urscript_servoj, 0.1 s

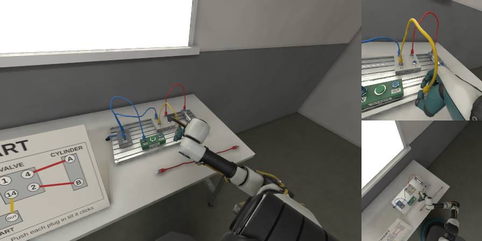R joints -2 47 131 15 -81 88, 459 -376 63, 35 25 -90, 60 -80 1, 0, tips 18 34 105, 19 55 106, 6 43 71, -10 40 63, -21 39 56. Torso joints 259. Base. Head -41 36. Camera 111 -62 565, 55 -53 -65, -65 -76 7
servoj([-0.0295, 0.8182, 2.2779, 0.2608, -1.4197, 1.5345])
rq_move(255)
set_thumb([0.018, 0.034, 0.105])
set_index([0.019, 0.055, 0.106])
set_middle([0.006, 0.043, 0.071])
set_ring([-0.010, 0.040, 0.063])
set_little([-0.021, 0.039, 0.056])
set_torso([0.259])
set_base([0.000, 0.000, 0.0000])
set_head([-0.7149, 0.6203])

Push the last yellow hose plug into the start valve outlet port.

servoj([-0.0520, 0.8203, 2.2936, 0.1908, -1.5517, 1.5720])
set_thumb([0.018, 0.037, 0.103])
set_index([0.019, 0.053, 0.105])
set_middle([0.006, 0.043, 0.069])
set_ring([-0.010, 0.040, 0.060])
set_little([-0.020, 0.040, 0.055])
